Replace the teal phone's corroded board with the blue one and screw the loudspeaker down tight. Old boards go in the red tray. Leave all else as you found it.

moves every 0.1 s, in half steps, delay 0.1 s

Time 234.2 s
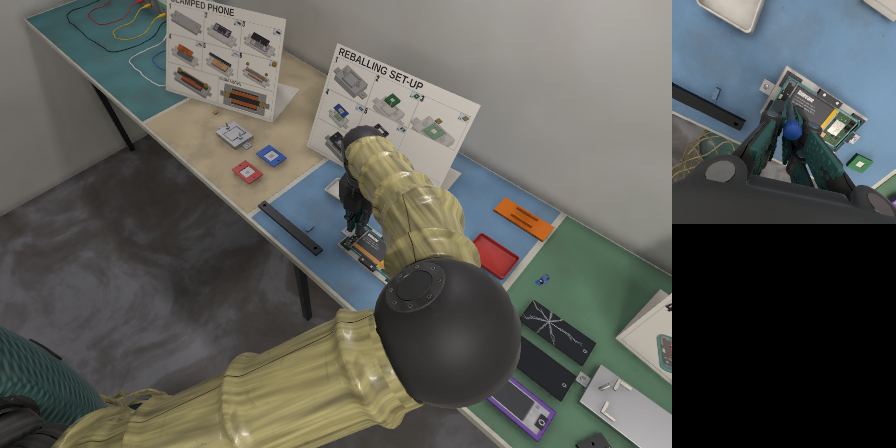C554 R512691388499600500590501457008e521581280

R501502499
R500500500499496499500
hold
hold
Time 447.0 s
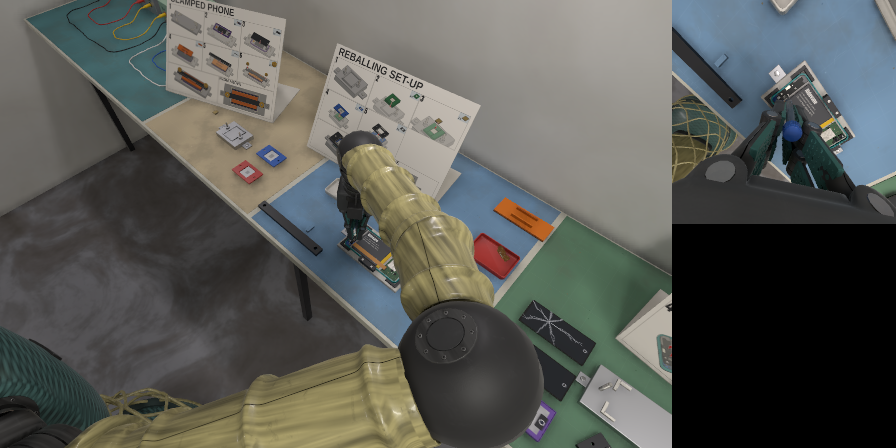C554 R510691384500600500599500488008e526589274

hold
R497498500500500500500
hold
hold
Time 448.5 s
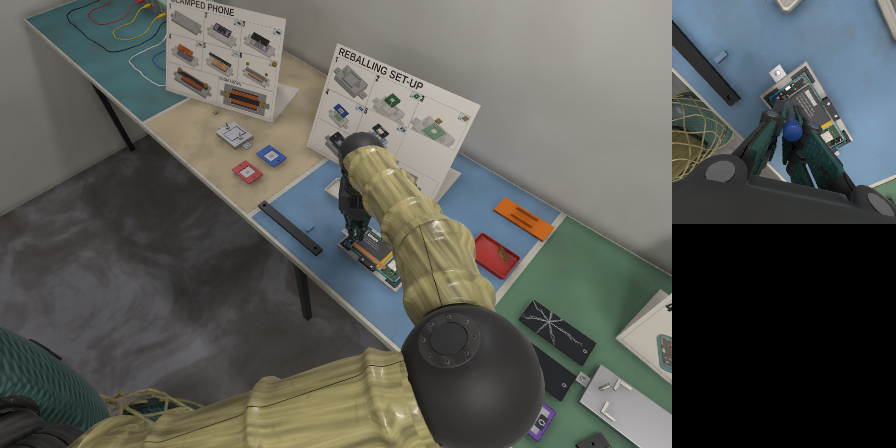C554 R510691385500600500599500489008e527589274

R494500500500522500500
R493500502500534500500
R492502503499538499500
R492500503499538499500
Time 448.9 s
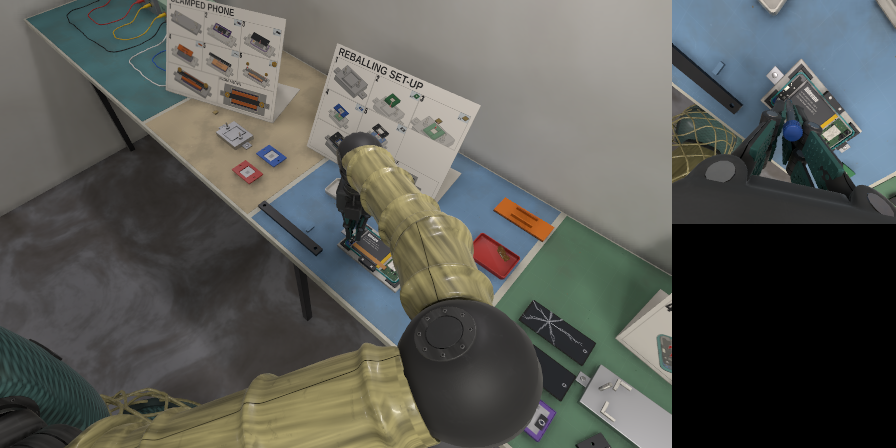C554 R509691385500600500594500467008e525587275

R490500505500538500500
R492502503500538500500
R493502502500538500500
R494500503500538500500
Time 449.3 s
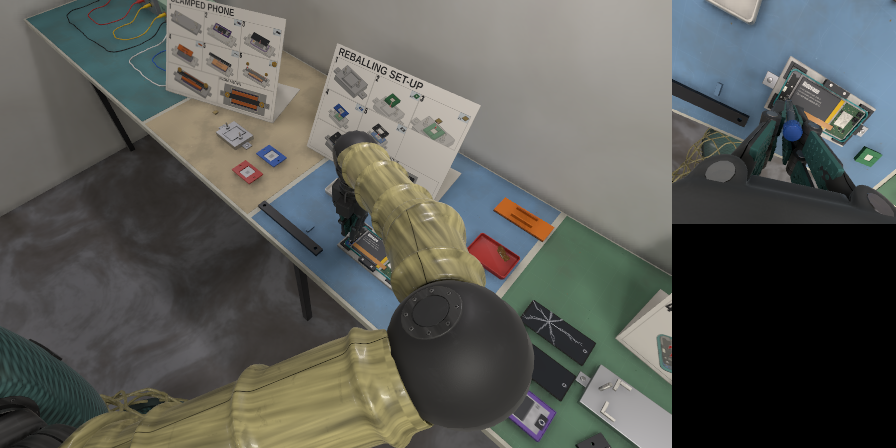C554 R508691385501600500581500441008e523583277

R496500504500538500500
R496500504499538501500
R495502506499538501500
R496502507500538500500
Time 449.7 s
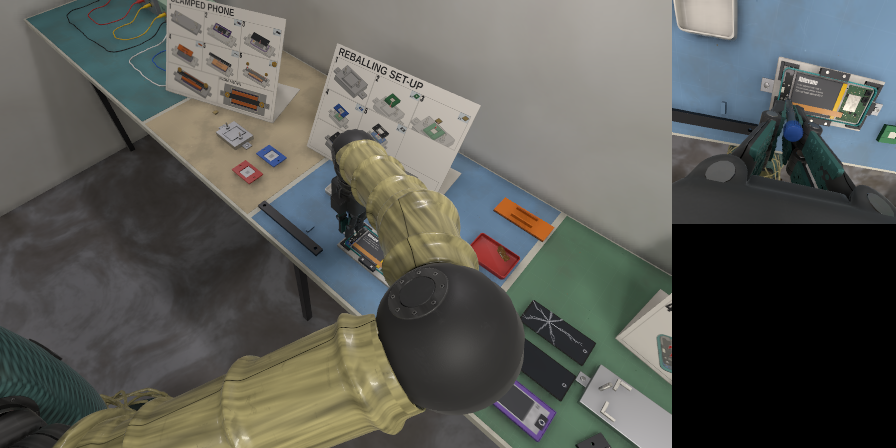C554 R507691387500600500561500421008e520580280

R496502507500538500500
R496500507500538500500
R496500507500538500500
R496502507500538500500
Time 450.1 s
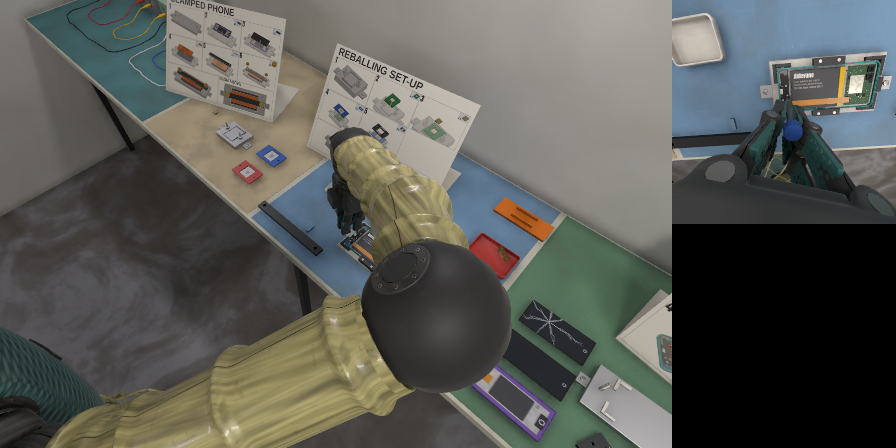C554 R506691388500600500535500406008e517576283

R496500507500538500500
R498500509500538500500
R499500507500538500500
R499502507500538500500
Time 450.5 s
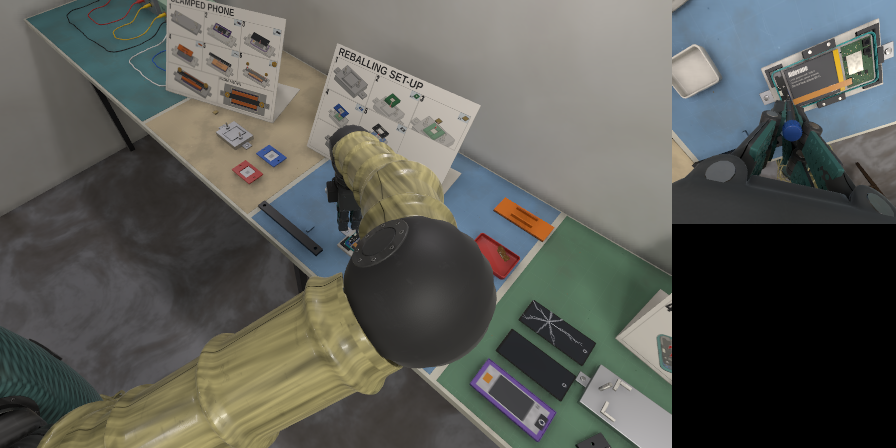C554 R506691390500600500507500400008e514572286

R499502507500538500500
R499500507500538500500
R500502506500538500500
R502502507500538500500
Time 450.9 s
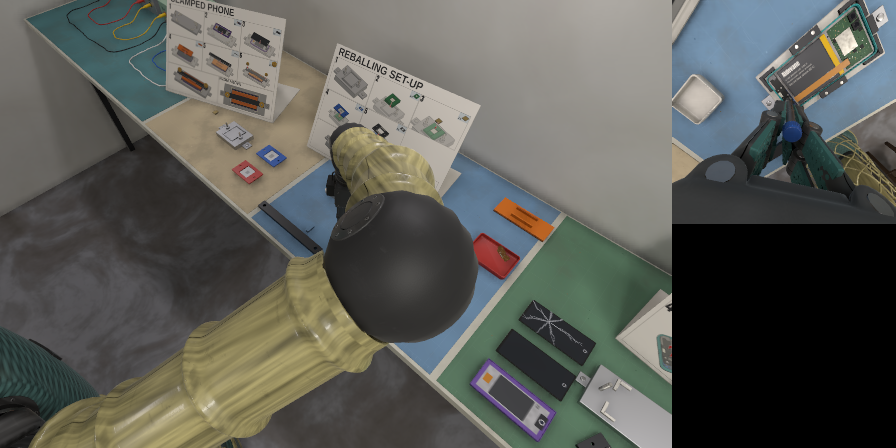C554 R506691391500600500478500402008e510569290

R502500507500538500500
R502500507500538500500
R503500506500538500500
R503502506499538499500
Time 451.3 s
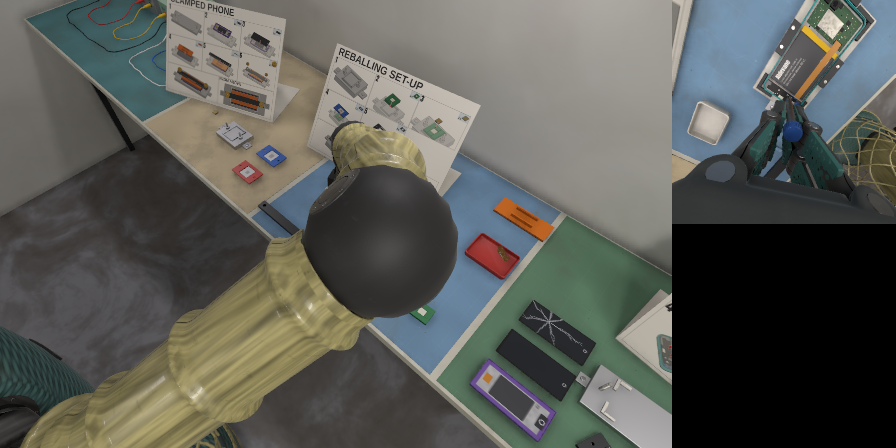C554 R506691392499600500454500411008e507566293

R503502506499538499500
R503500506500538500500
R503502506500538500500
R506502505500540500500
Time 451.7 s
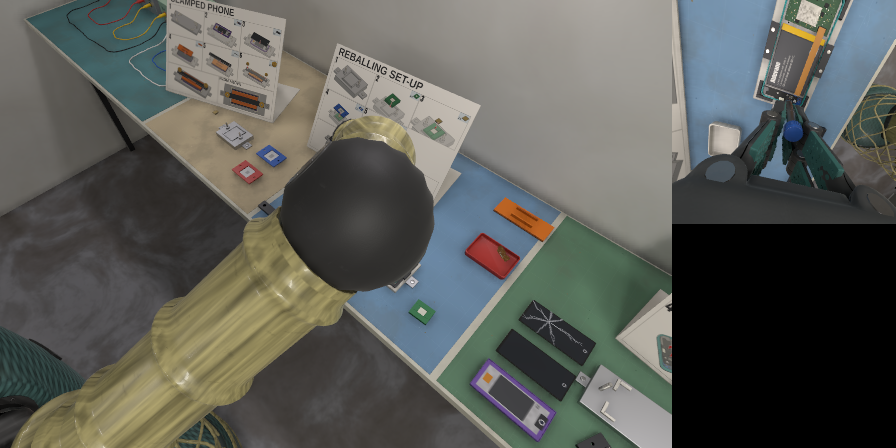C554 R507691394500600500428499431008e502562297

R506502505500538500500
R506500503500538500500
R506500503501538499500
R506502503501538499500
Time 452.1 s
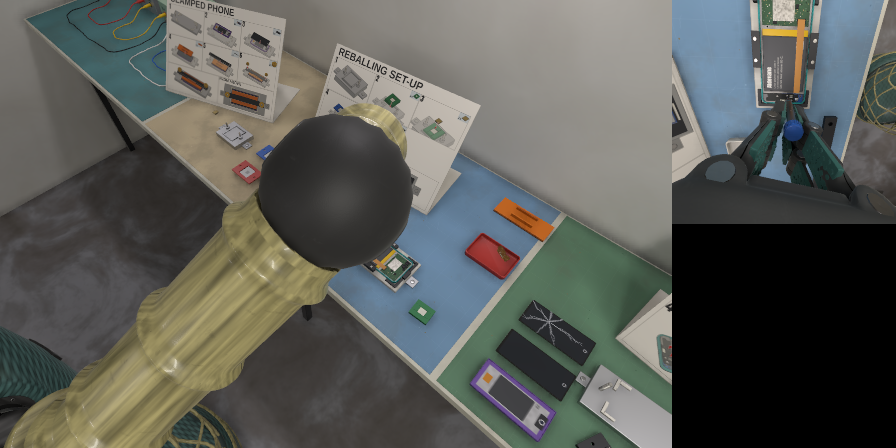C554 R509691394500600500411500455008e498559301

R506502503500538500500
R506502503500538500500
R506500503500538500500
R506502503500538500500
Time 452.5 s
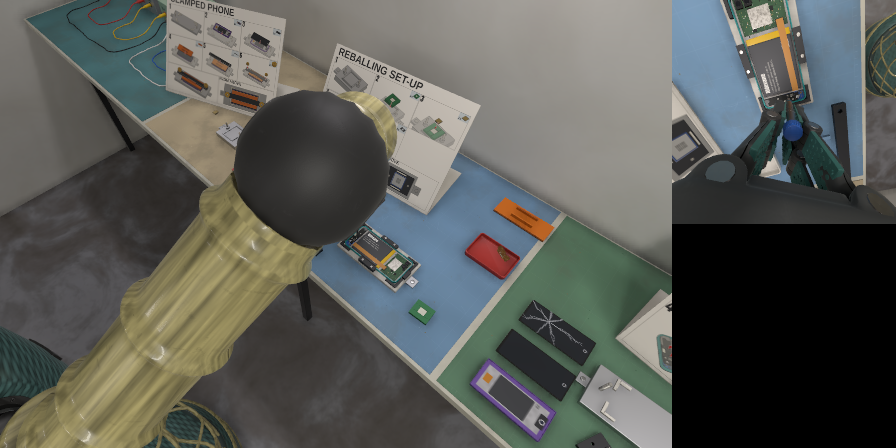C554 R510691395499600500402499482008e494557304

R507502501499538499500
R506502500499538499500
R507500498500538500500
R507502498500538500500
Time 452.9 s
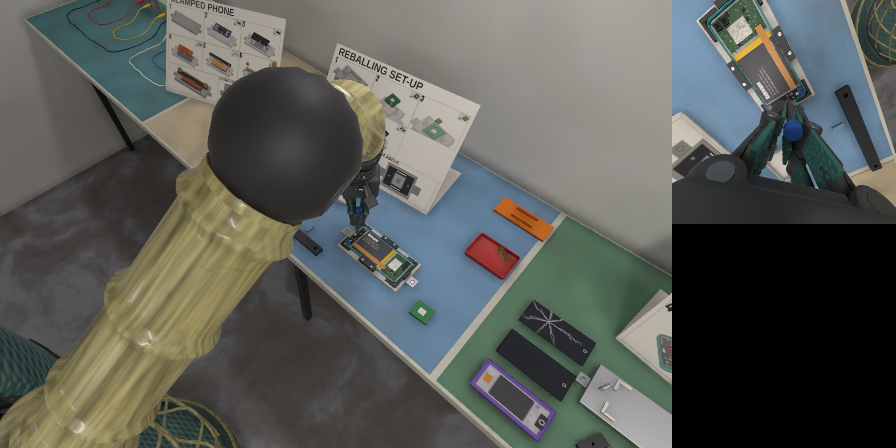C554 R512691395499600500401499512008e489555307

R507502498501538499500
R504502498501538499500
R506502497500538500500
R506502497499530499500
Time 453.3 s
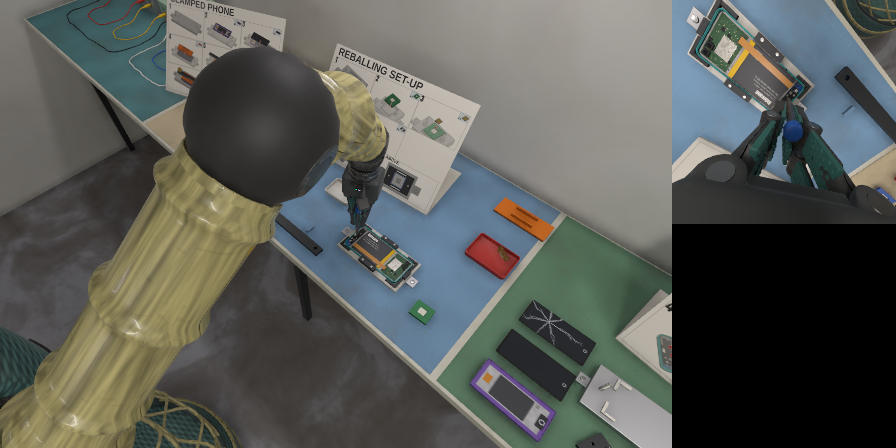C554 R513691395499600500408499540008e484553310

R501502499499516499500
hold
hold
R500502500500500500500
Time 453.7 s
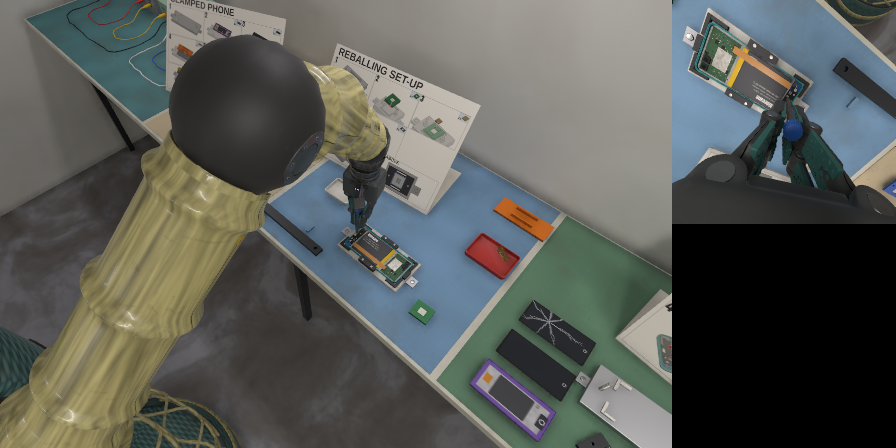C554 R513691394500600500411500547008e483552312

R501502499500512500500
R504502498500528500500
R504502496500536500500
R504502496501538499500
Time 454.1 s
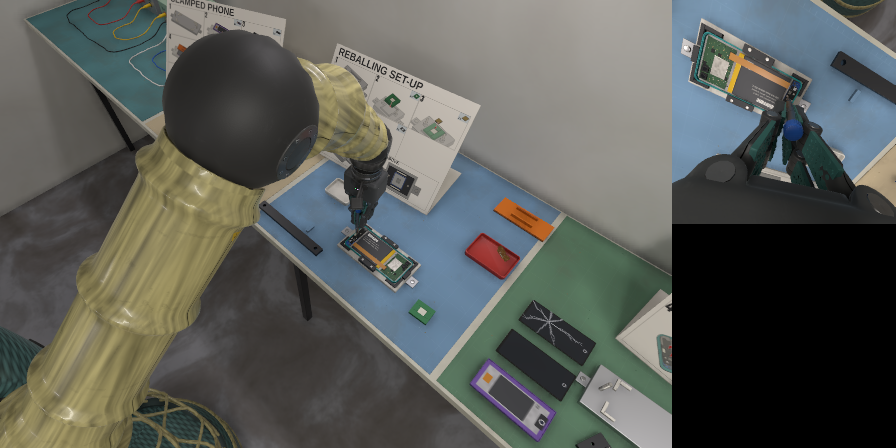C554 R514691394499600500421499561008e480551314

R504502496501538499500
R504502496499538499500
R504502496499538499500
R503502494500538500500
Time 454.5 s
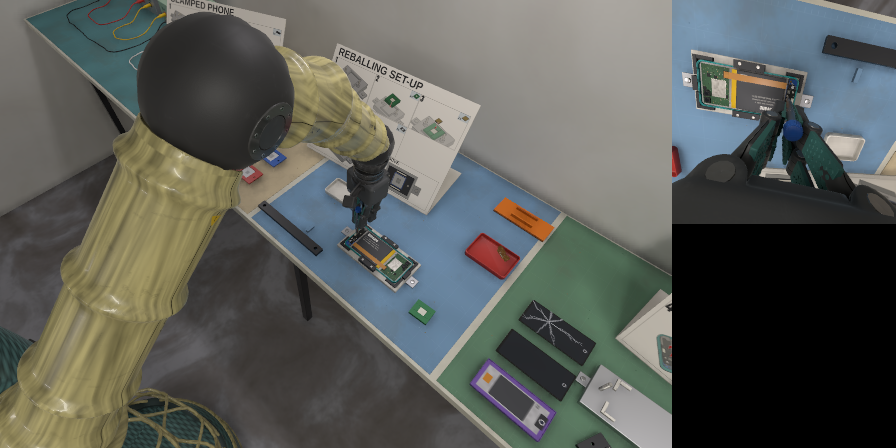C554 R515692393500600500442500581008e475550317

R504502493500538500500
R504502493500538500500
R503502494499538499500
R501502493499538499500
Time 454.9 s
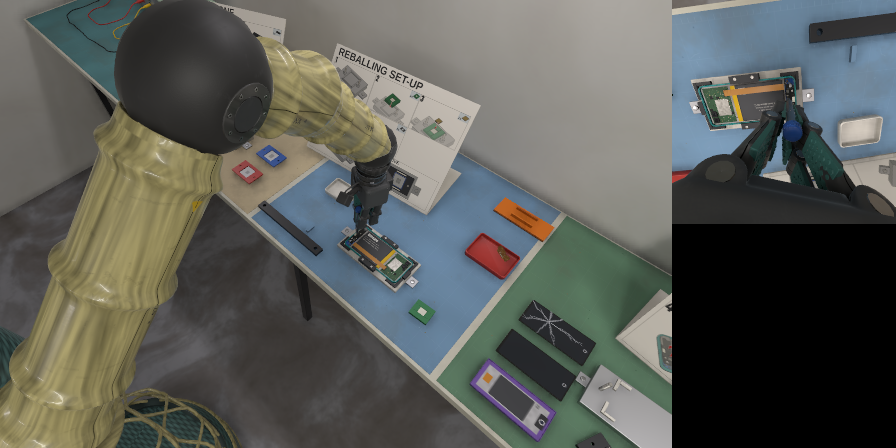C554 R516692392499600500464499593008e472549319

R501500493499538499500
R500502492500538500500
R500502492500538500500
R498502493499540499500
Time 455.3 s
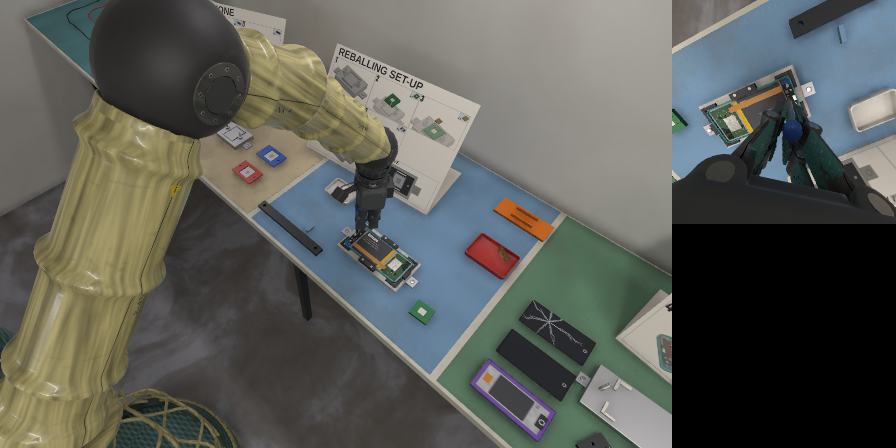C554 R516692390499600501496499600008e466548323

R498502493499538499500
R498502493499538499500
R500502492499538499500
R498502493499538499500
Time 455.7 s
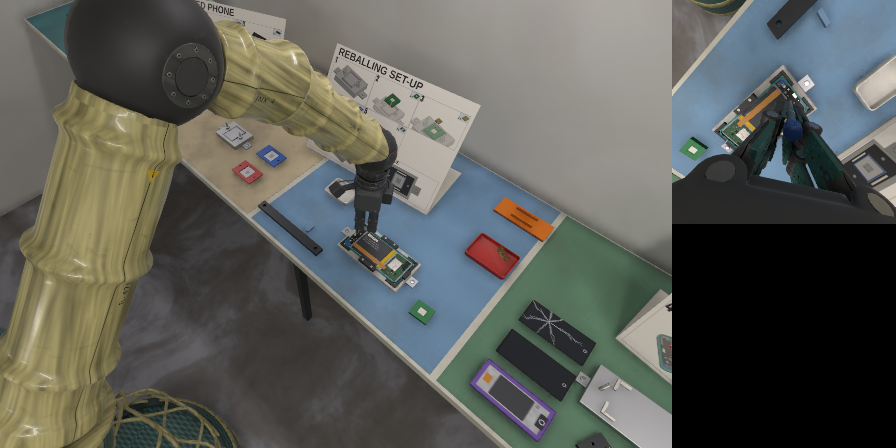C554 R516692388500600500525500597008e460548327

R495502493500538500500
R497502492500538500500
R497502492499538499500
R495502493499538499500
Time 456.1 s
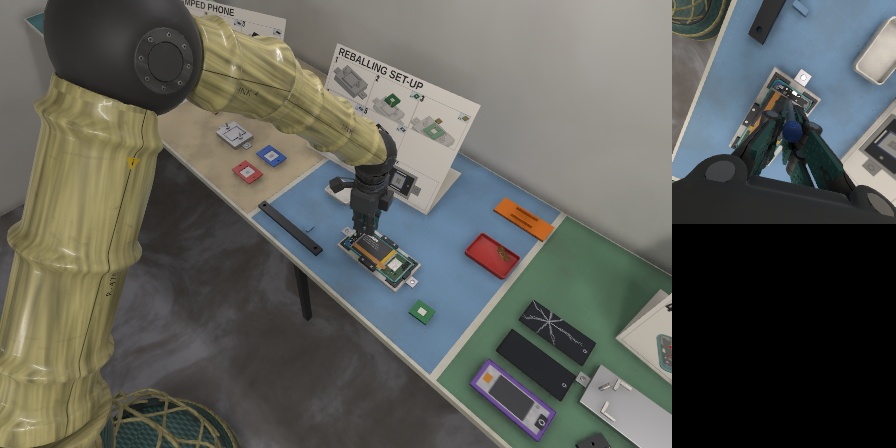C554 R516692387500600501549499587008e456547329

R494502495499538499500
R494502495500538500500
R494502495499538501500
R494502495497538500500
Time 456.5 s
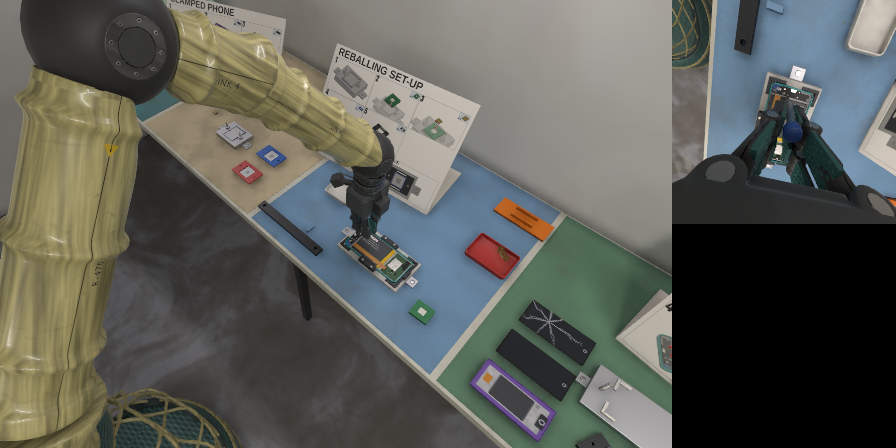C554 R514692386500600501575500567008e449548334

R493502496499538499500
R493502496499538499500
R493502496500538500500
R491502498500536500500
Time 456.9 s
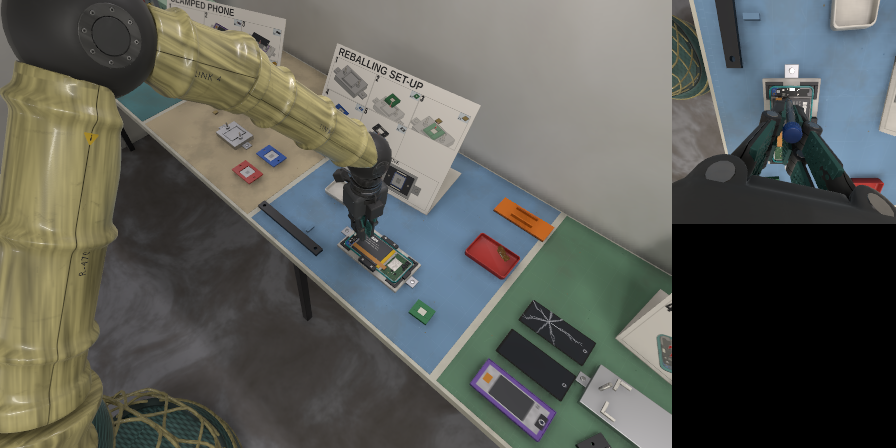C554 R513692385500600501591499542008e442549338

R491502498497538500500
R491502498497538500500
R491502498500538500500
R491502498500538500500
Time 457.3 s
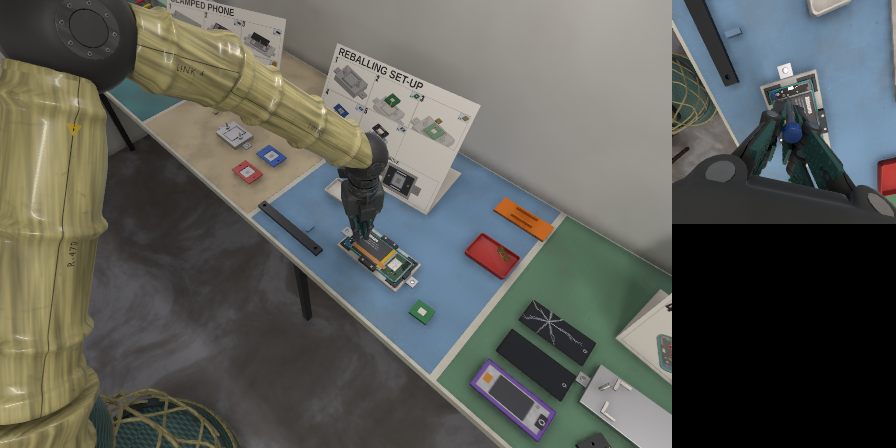C554 R512692384500600501599500515008e436551342

R492502500499538501500
R490502502497538500500
R490502502499538499500
R492502500500538500500
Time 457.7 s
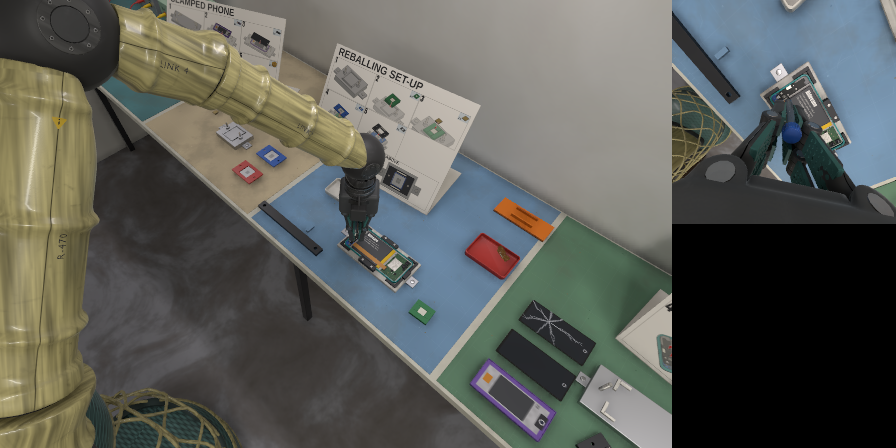C554 R510692384501600500599499486008e429553346

R493500502499538501500
R492500503499538501500
R492502503500538500500
R492502503500538500500
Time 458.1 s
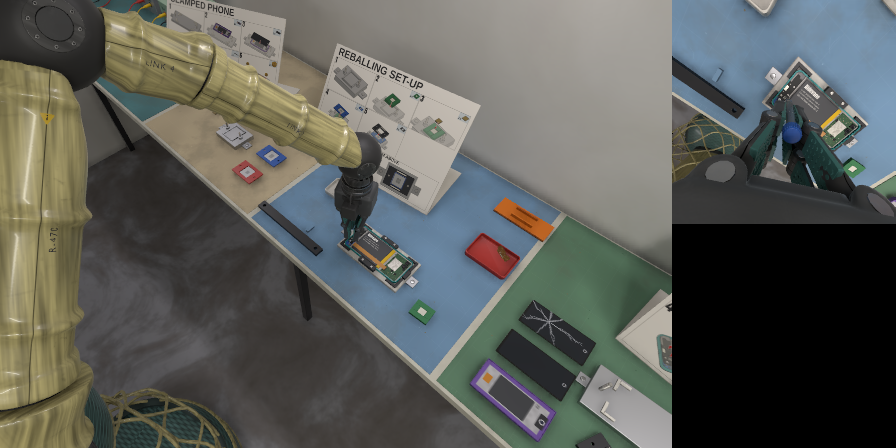C554 R508692385500600500591500458008e424556350

R493502505500538500500e485510511
R493502505500538500500e492506506
R493500505500538500500e494504503
R496500504499536501500e497502503
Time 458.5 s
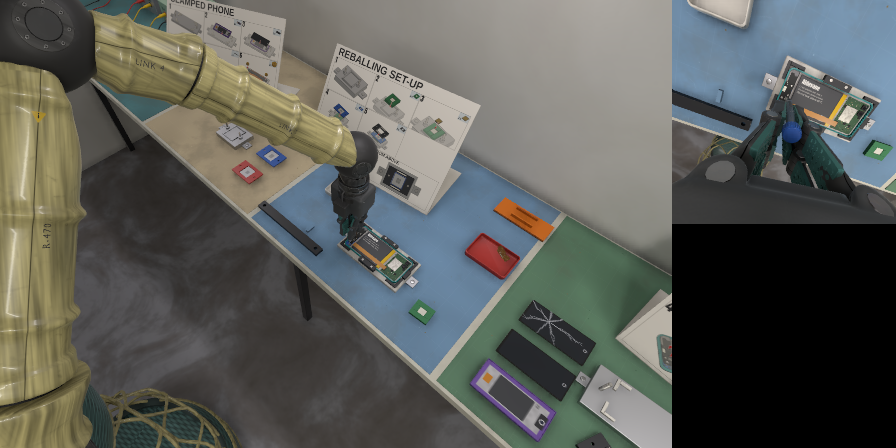C554 R507692386501600500575500433008e420558351

R497500503499522501500
R499502501500508500500
hold
hold
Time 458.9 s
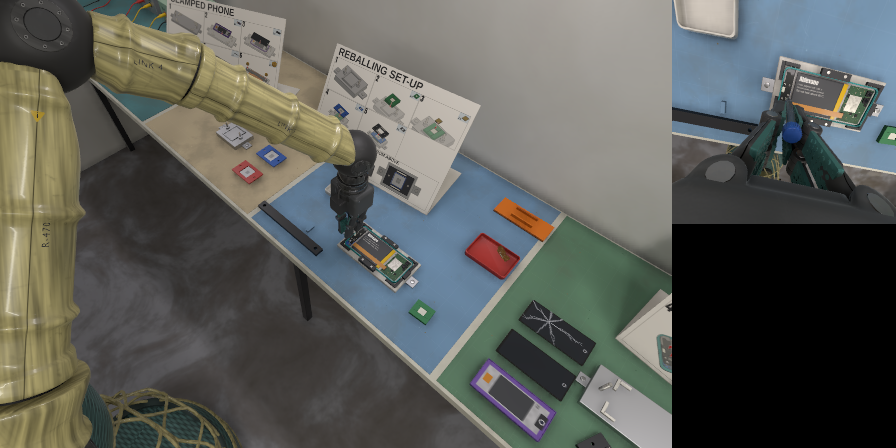C554 R507692386500600500567500426008e420558352

R500496500e507492493
R501494499500492500500e518484484
R507494493500452500500
R514498488501406501500
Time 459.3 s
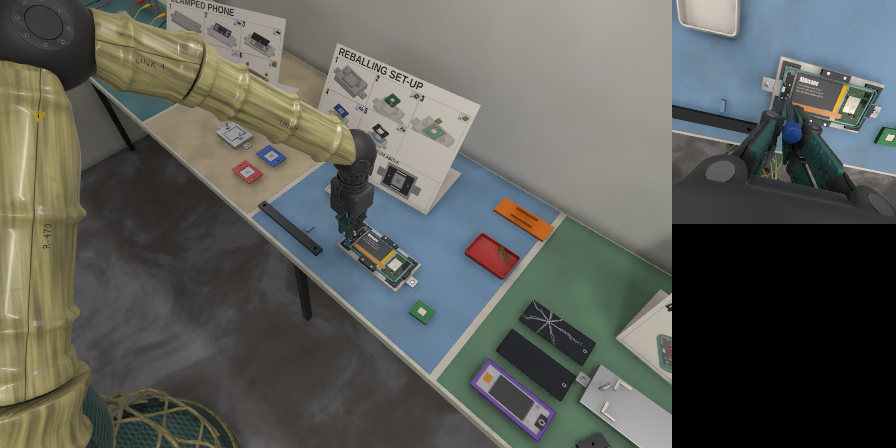C554 R507691386501600500578499437008e424555348

R519500491501388501500
R521498495500384500500
R520498502500384500500
R520498505500384500500e591480443
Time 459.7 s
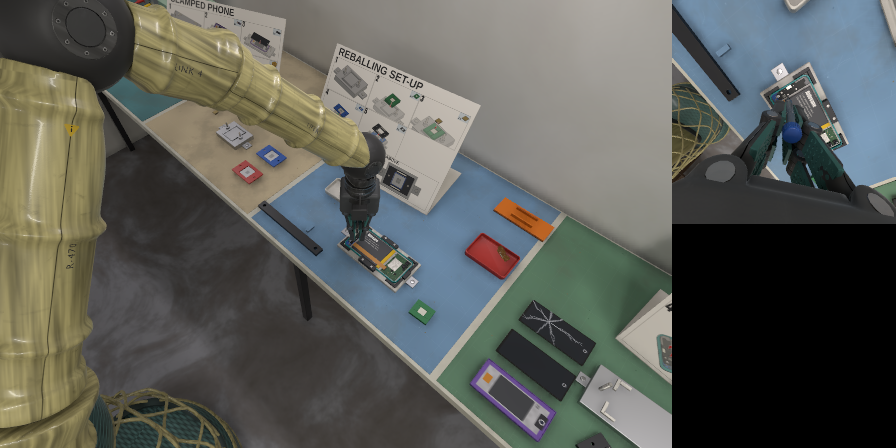C554 R511691385500600500598500518008e442548337

R520500508500386500500
R519500512501386501500
R513498518501384501500
R509498519500384500500
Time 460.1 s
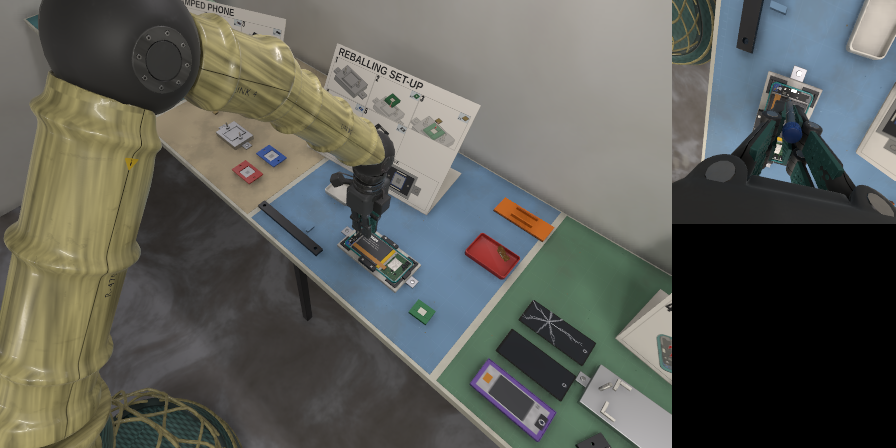C554 R516691387500600500549500587008e460546325

R504500520500386500500e576510453
R501500523501386501500
R497500521501384501500
R491500519501386501500
